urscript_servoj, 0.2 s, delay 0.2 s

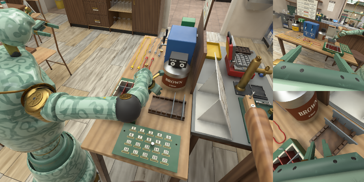R joints 122 57 -124 101 -128 56 43, 629 -344 112, 57 -3 -82, -5 -100 0, 24. L joints 12 45 58 129 -99 104 -52, 377 362 331, 66 -72 -21, -74 -67 -1, 110. Torso joints 245. Base. Camera 73 -750 769, 50 52 -69, 73 -69 0
servoj([2.1234, 0.9934, -2.1638, 1.7571, -2.2397, 0.9844, 0.7549]) # right
rq_move(200) # right
servoj([0.2074, 0.7829, 1.0065, 2.2536, -1.7211, 1.8171, -0.9049]) # left
rq_move(0) # left
set_torso([0.245])
set_base([0.000, 0.000, 0.0000])

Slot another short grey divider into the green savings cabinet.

servoj([2.0633, 1.0942, -2.0852, 1.5299, -1.7628, 0.8320, -0.0167]) # right
servoj([0.2124, 0.7881, 1.0092, 2.2540, -1.7186, 1.8179, -0.8989]) # left
set_torso([0.243])
